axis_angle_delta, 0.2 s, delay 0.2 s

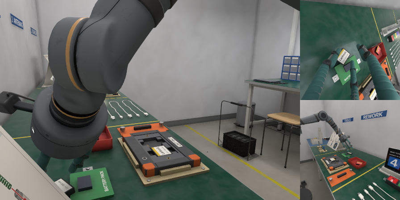R 689 265 63, 57 -36 -74, 66 -34 67, 63. Base. Camera 398 581 286, 26 -94 -22, -96 -27 0

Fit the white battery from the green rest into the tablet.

position: 0.0 -0.1 -1.9; rotation: -0.43 0.75 0.50 4.6
base: 0.0 0.0 0.0
